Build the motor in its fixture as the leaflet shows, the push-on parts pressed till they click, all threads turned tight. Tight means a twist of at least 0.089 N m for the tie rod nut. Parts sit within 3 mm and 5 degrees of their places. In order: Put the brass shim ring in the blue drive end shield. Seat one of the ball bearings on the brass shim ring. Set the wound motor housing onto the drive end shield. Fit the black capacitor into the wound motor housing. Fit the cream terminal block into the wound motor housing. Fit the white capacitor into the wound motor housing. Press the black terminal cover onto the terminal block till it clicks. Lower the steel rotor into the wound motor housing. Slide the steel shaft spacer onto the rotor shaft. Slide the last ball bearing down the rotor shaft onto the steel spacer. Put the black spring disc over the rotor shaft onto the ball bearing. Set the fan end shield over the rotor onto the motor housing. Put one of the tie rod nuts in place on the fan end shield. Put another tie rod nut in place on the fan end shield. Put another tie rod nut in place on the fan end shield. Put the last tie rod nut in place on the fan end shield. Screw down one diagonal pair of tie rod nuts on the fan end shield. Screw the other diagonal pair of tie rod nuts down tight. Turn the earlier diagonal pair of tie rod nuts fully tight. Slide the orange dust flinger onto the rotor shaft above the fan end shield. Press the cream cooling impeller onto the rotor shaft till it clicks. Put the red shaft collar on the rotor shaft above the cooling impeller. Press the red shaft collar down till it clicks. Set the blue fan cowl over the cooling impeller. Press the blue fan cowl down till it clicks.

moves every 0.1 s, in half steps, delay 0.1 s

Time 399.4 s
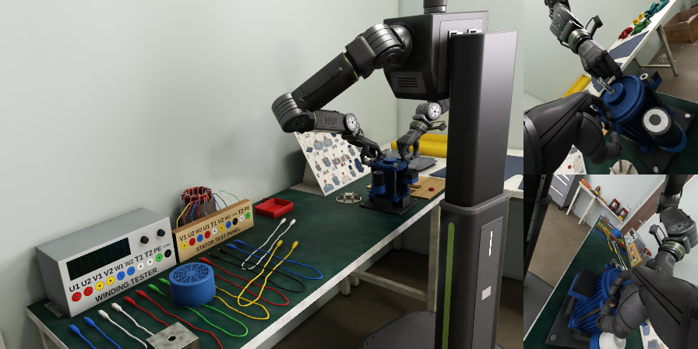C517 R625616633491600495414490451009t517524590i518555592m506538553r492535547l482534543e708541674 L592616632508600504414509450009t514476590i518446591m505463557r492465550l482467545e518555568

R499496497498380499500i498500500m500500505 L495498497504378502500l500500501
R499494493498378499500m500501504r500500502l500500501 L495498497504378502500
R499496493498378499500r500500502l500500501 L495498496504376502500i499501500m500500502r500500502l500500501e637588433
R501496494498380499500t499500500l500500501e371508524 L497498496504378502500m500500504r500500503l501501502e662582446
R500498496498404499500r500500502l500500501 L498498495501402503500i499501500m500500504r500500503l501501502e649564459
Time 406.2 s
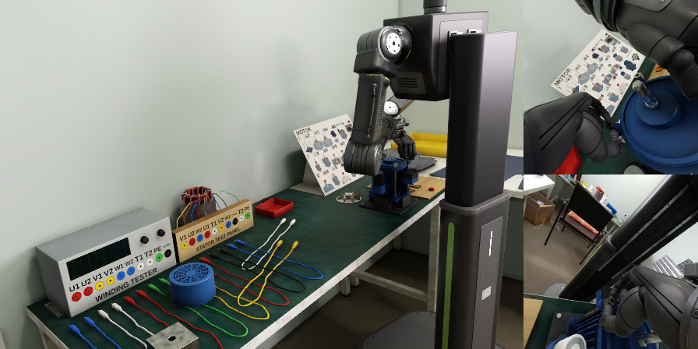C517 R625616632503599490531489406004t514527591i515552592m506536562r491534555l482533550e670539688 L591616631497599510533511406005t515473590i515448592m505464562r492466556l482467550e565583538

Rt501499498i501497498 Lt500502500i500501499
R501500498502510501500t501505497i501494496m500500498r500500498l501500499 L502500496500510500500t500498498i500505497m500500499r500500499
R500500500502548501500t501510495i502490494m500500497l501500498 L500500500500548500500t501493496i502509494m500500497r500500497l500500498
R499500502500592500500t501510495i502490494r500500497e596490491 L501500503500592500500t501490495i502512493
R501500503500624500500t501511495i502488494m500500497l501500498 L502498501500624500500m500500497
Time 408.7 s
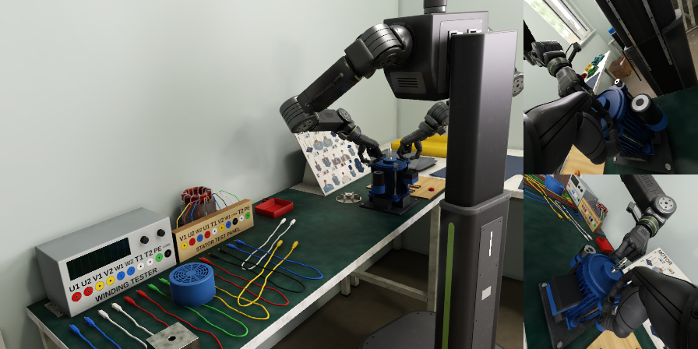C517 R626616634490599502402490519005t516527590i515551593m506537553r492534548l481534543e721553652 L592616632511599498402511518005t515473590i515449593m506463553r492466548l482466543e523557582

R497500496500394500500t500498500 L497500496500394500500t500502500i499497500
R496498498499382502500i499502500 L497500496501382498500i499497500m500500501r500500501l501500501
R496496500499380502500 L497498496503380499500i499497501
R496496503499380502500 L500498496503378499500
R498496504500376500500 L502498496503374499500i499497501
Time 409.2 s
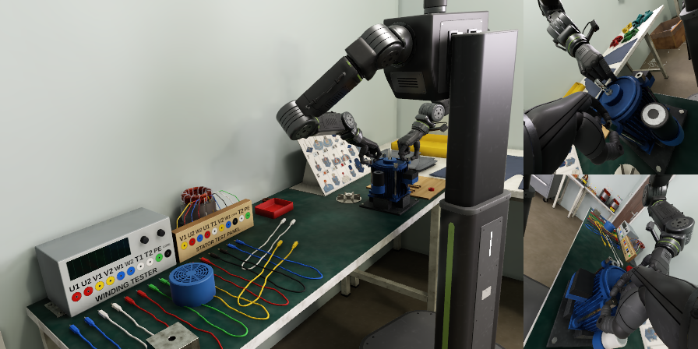C517 R625616632491599496412490454009t516524590i515555592m506537553r492534548l481534543e711543671 L591616632508600504412509453009t514476590i515446591m506463554r492466548l482466544e521559565

R499496502498368499500t499500500m500499503r500500502l500500501 L501498498504366500500
R499494497498362499500m500500505r500500503l501499504e358488558 L499498497504360500500i500499500m500501501r500500501l500500501
R499494493496356498500t498500500m500499506r500499503l500500503 L495496496504354500500i500501499m500501504r500501502l500501502
R499494493498360499500m500500505r500498503l500499502 L495496493504358502500m500501506r500500505l500501504e709578428
R500496496498396499500m500500504r500499503l500500501 L495498491501394503500r500500504e671552455
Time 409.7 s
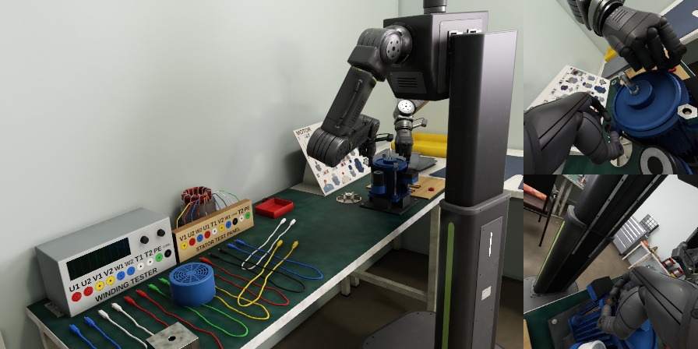C517 R625616633497600491476490403009t516524590i514555592m506537557r492534550l482533545e684538687 L592616632503600509476510403010t514476590i514443592m506463554r492466549l482466544e545577543

Rr500500502l500500501 L497498492501438503500i500501500m500500504r500500503l500500503
Rl501500501 Lm500500503r500500502l500500502
Rm500500501r500500501l500500501 L501500498r500500502
Rr500501502l501499503
hold
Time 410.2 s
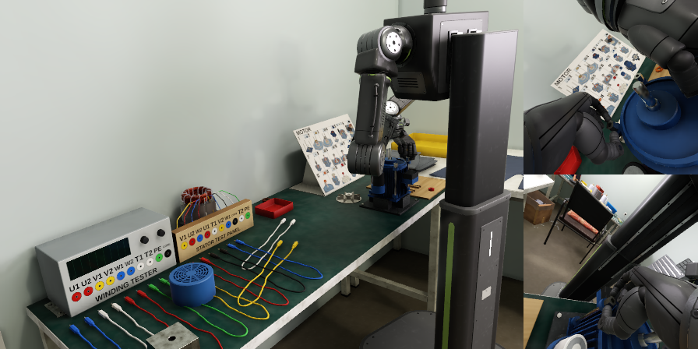C517 R625616633503599490531489405009t514524590i514555592m506537562r492533554l482533547e670539688 L591616632497599510533511406009t514476590i514445591m506464562r492466555l482467549e566583537

Rt500505500i501495499 Lt500496500i501505500
L501500498500502500500
Ri501495500
R499498497500502500500t500500501i500495500 L499500497500502500500t500498500i500505500
R499500497500522500500t500500499i500497499r500500499 L499500497500524500500t500502500i500501500
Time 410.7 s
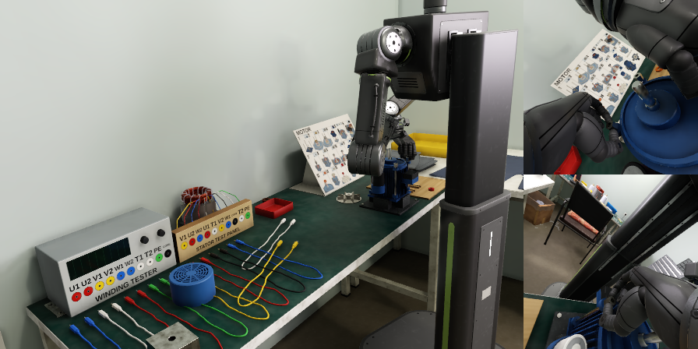C517 R625616632503599490531489406004t514528590i515551592m506537562r492534556l482532550e670539688 L591616632497599510533511406004t515473590i515449592m506464562r492466555l482467549e566583537

R501500498500566500500t501505496i501493495m500500498r500500497l500500498 L500500500500566500500t501497498i501505497m500499499r500500499
R502500501501606498500t501510494i502490493m500500497e611490487 L502500501500608500500t501492496i502509494m500500497r500500497l501500498
R501498503500630500500i502491495l501500498 L502500501500632500500t501490495i502511493
R503498504500636500500t502512495i502489495m500500497r500500498l501500498 L500498500500636500500t501489495i502511494m500500497
R503498504499630502500m500500497r500500498 L500496500498628499500i502511495m500500497r500500498l501500498
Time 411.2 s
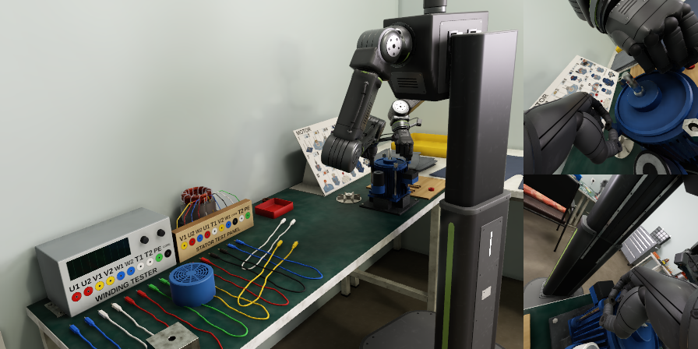C517 R625616632499600490482490402003t514528590i515549591m506537560r492534553l483532548e685538687 L591616632501599510483510402003t514473590i515451591m506464560r492466553l482467548e546577542

R502498501496622503500t501511495r500500498l500500498e618518435 L498496499499620497500r500500498
R503498499496618503500m500500497r500500498l500500498 L498496499499618497500t503489495m500500497r500500498l500500498
R505498498499620502500 L497496501499618497500
R505498498500624500500i502489493m500500498r499500498l500501498 L500498500499622497500m500500497r500500498l500500498
R504498500502632501500m500500498r499500498 L500496500499628497500
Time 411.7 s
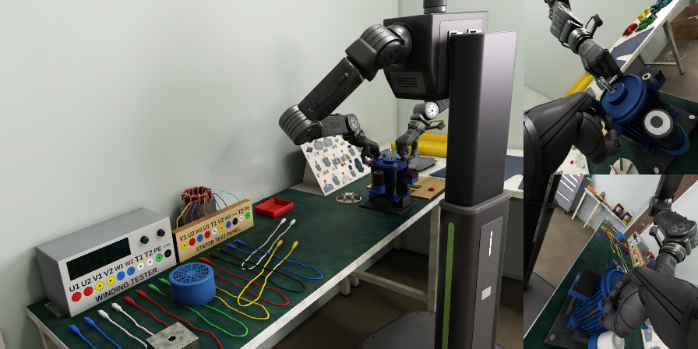C517 R625616633492600494416490446003t515528590i515550592m506537556r492534550l483532545e710543672 L592616632508600506416509446003t513473590i515451592m506464556r492466551l483467546e521560564

R505498503503614504500 L501496498499610497500
R505496504503576504500 L501496498501572498500m500499499r500499498l500499499
Rm500501499r500501499l500501499 L501496498501534498500
hold
hold
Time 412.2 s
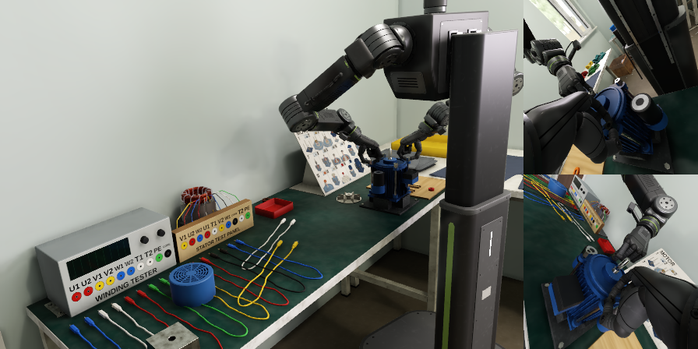C517 R625616633490600501402490519002t515529590i515550592m506537553r491534548l482534544e721553653 L592616632510599499402510517003t515472590i515451592m506463553r492466548l482467544e523556582

R502498501
Rt500508497i501491495r500501500l500501500 Lt501492496i502509495r500499500l500499500
Rt500503499i501497499l500501500 Lt500497499i500503499
R502498501502498501500t500499500i500501500r500499500l500499500 L501498498500498500500t500501500i500499500r500501500l500501500
Rt500498500r500499500l500499500 Lt500502500r500501500l500501500
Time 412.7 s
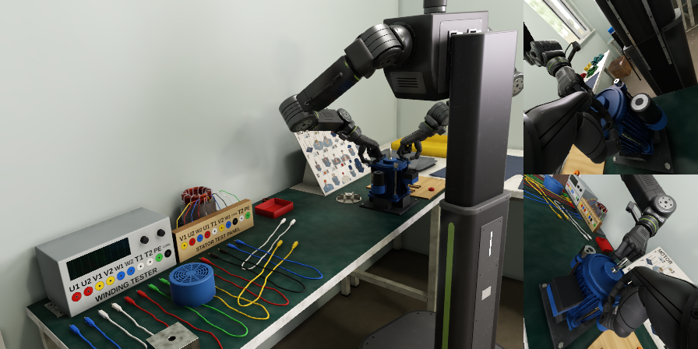C517 R625616633490599502403490520003t515529590i515550592m506538553r492535548l482535543e721553653 L592616632510599498402510518003t515472590i516451592m506463553r492465548l482466543e523556583

R501500498500490500500t500497500i500502500 L499498497500490500500t500502500i500498500
R499500497500454500500t500497500i500502500 L498500499500454500500t500503500i500498500
R498500495500412500500i500503500 L496500498500414500500t500503500i499496500
R497498496500388500500i500502499 L497500496500388500500t500502500i499496500
R496498500499382502500 L497500496503380499500i499496500
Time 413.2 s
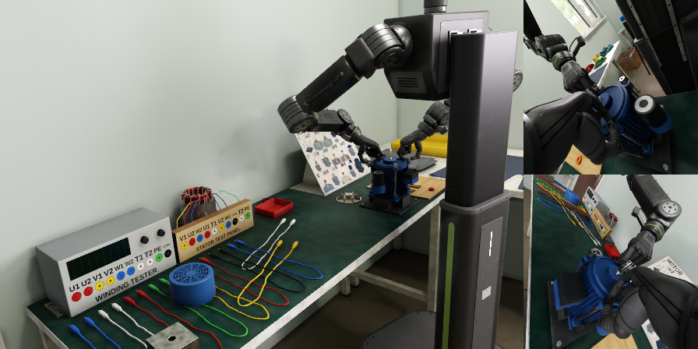C517 R626616633490599500401490505007t515526590i515553593m506538553r492534548l481534543e719550659 L592616632510600499401510504007t515475591i515448592m506463553r492466548l482467543e521556577

R496496503499380502500 L500500496503378499500
R497496505500378500500m500499503r500500502l501500501 L502498496504376497500i499497501
R498496504500372500500t499499500m500499505r500500503l500500501 L502498496504372497500
R500496500498364499500m500499506r500499503l501499504 L499498497504364500500
R498494495497358501500m500500505r500500505l500500503 L495498496504358502500m500501503r500500502l500500501
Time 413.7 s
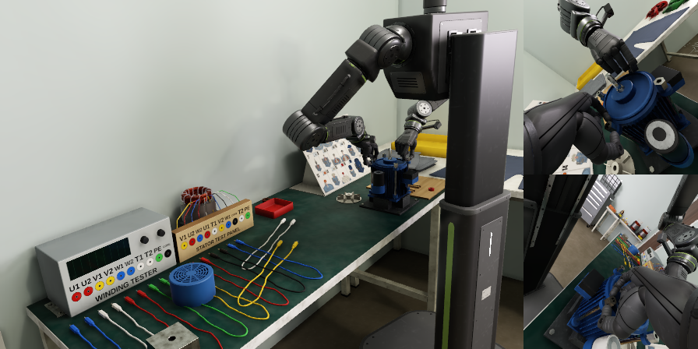C517 R625616633494600493439491422009t515524590i515555592m506537555r492534549l482534544e699538681 L592616632506600507440509421010t515476591i514444592m506463553r492466548l482467543e527566554

R499494493496356500500m499500504l500499502e350506534 L495496496504354502500i500501500m500500505r500500503l501500504
R499494493498374499500m499500503l500500501 L495496493502370501500m500501506r500501503e695570442
R500496496499416497500i499500500r500500502l500500501 L495498493501412503500m500500505r500500505
R499498497499458497500 Lm500500504
Rm500500501l500500501 L500500496l500500501
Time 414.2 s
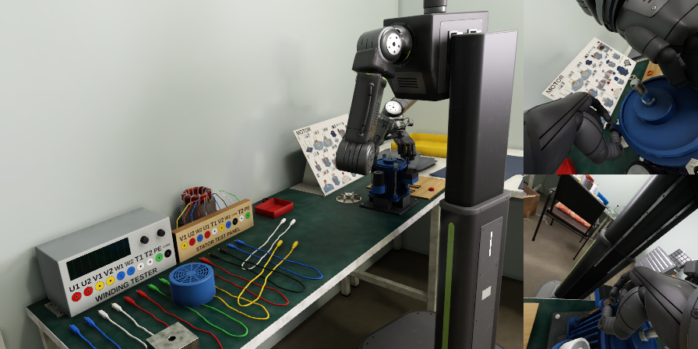C517 R625616632502599490525490404009t514524590i515555592m505536562r492534554l482533547e672538688 L591616632499599510526510404010t515477591i514444592m506464559r492467552l482467547e561583538

Rl500500501 Ll500500501
R501498498l501499502 Lm500500501r499500501l500500501
Rt500501500i500498500 Lt500499500i500502500l500500502
Rt500505500i501495500 Lt500496500i501506500
Rl500500501 Lr500500501
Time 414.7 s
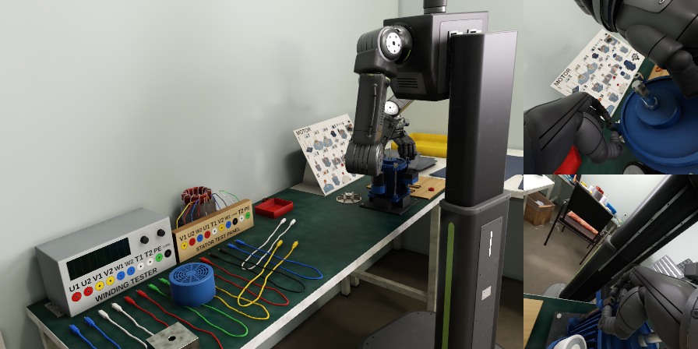C517 R625616632503599490531489406008t514524590i515554592m505536562r492534555l482532549e670539688 L591616631496599510532510406009t515476591i514445592m506463562r491466555l482467549e565583538

Ri501495500 Lt500496500i501506500
R501498498500504500500t500497500i500495500 L501498498500504500500i500501499
R501498498502540501500t500500499i500497498 L500500500500540500500t500502500i500502499
R500500500502584501500t501505497i501493496m500500498r500500498l500501498 L502500501500584500500t500499498i501505497r500500499
R501500503500620500500t501511495i502490493m500500497l501500498e624488483 L501500503500620500500t501494496i502510495m500500497r500500497l500500498e326438546
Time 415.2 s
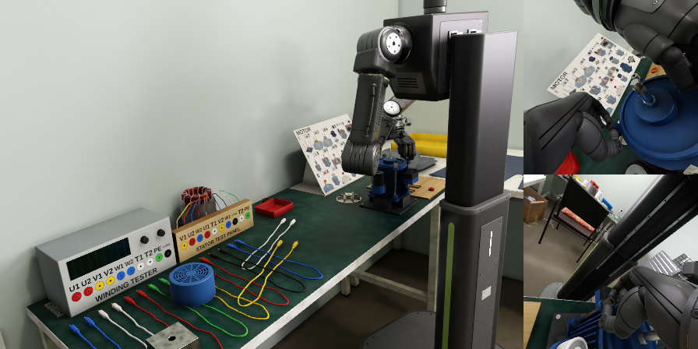C517 R625615632503599490526489404005t514526590i515549592m505536562r492534555l482533550e671538688 L591616632497599510527510404004t515473591i515449592m506463562r492466556l482467550e563583538

R502500505500636500500r500500497 L502498501500636500500t501489494i502512493
R502500505500634500500t501511495i502488494m500500497l501500498 L498498499499634497500l501500498
R503498504499626502500r500500498 L498498499499624497500t502488494i502511494m500500497r500500498l501500498
R504498500496620503500m500500497r500500498l500500498e622530424 L498496499499618497500r500500498
R506498496496618503500i497488493r500500498l500500498 L497496501499618497500m500500497r500500498l500500498
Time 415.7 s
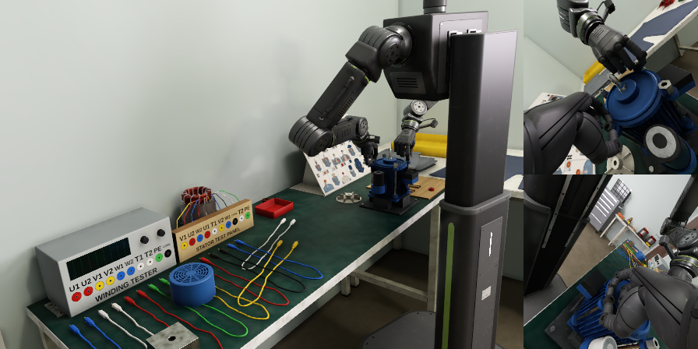C517 R625616633494600493434491426002t515528589i521549592m505536558r492533552l483533547e697537683 L592616632506600508434510425003t514473590i518452591m506463558r492466552l482467547e529568552

R506498496499622502500 L498496499498620499500m500500497r500500498l500500498
R507498499502626501500t504511495m500500498r500500498l500500498 L501496498498626499500
R506498501504628502500 L501496498501626498500i498511494m500500498r500500498l500500498
R505496504503600504500 L501496498500596496500
Rt505510495i497488492m500501498r500501499l500501499
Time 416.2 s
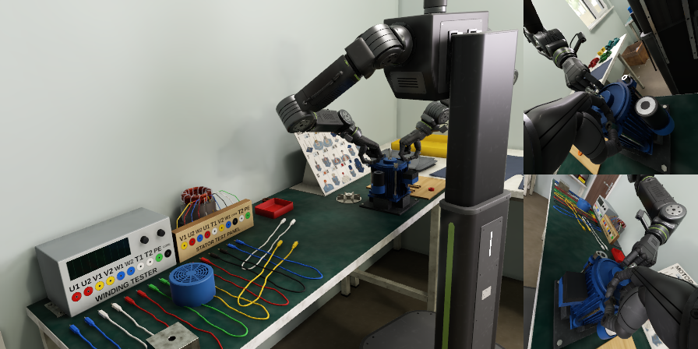C517 R625616633491600499400491503001t513529590i521548592m505536555r492533549l482533544e718549661 L592616632509600500400509503002t514472590i517452592m506463554r492467550l482467544e521555577

Lt502489494m500499499r500499499l500499499
L500496500500508500500
R502498501502502501500
Rr499501499l500501499
Lm500500499r500499499l500499499
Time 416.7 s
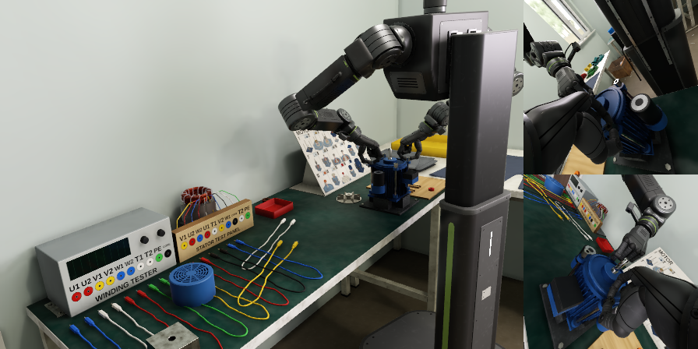C517 R625616633490599501402490520003t517528590i517549593m505537553r492534548l482534544e721553653 L592616632511599498402511518003t515473590i515451593m506462553r492466548l482466543e523555583

hold
Rt501506498i500492496 Lt501494497i502507496
Rt500501500i500499500r501500500l500499500 L500498500500498500500t500499500i500501500m500500501r500501501l500501501
Rt500499500i500501500 Lt500501500i500499500m500500501l500501501
R502500501500498500500t500498500i500502500 Lt500502500i499498500
R500500500500478500500t500497499i500502499 L498500499499478502500t500503499i500498499
